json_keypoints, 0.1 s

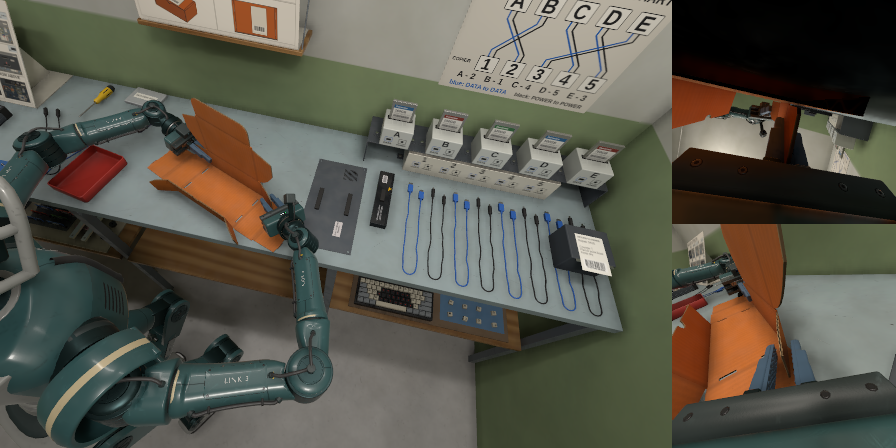R 548 -79 34, 33 89 -31, 94 -35 0, 20. L 554 170 35, 5 -95 -31, 100 5 0, 3. Base. Camera 210 -493 779, 46 25 -86, 59 -81 8
{"right": {"points": [508.2, -186.5, 71.0, 528.8, -72.3, 34.2, 566.5, -86.3, 34.0]}, "left": {"points": [548.6, 283.6, 72.2, 565.6, 170.1, 35.3, 543.1, 169.0, 35.3]}, "base": [0.0, 0.0, 0.000]}

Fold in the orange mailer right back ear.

{"right": {"points": [515.3, -191.0, 75.2, 529.4, -77.4, 33.9, 567.8, -89.2, 34.2]}, "left": {"points": [549.2, 282.4, 62.3, 565.5, 169.9, 22.7, 545.1, 168.8, 22.7]}, "base": [0.0, -0.2, 0.000]}
